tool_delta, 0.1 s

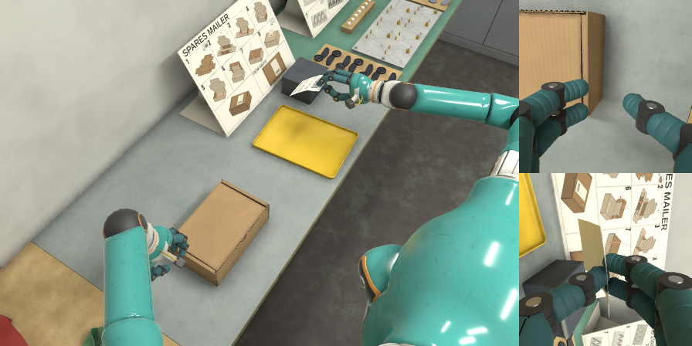R 178 903 1017, -81 27 52, -23 -96 15, 0, tips 0 -5 144, 12 6 146, -12 6 146. L -199 928 478, 17 96 25, -54 30 -79, 29, tips 0 24 146, 12 -22 147, -12 -22 146. Base. Camera 1881, 0 79 61, 100 1 0

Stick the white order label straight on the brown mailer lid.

R554498499501500500500t500521487i500481490m500482491 L495494505500500500501t500500500i500500500m500500500 B500500500
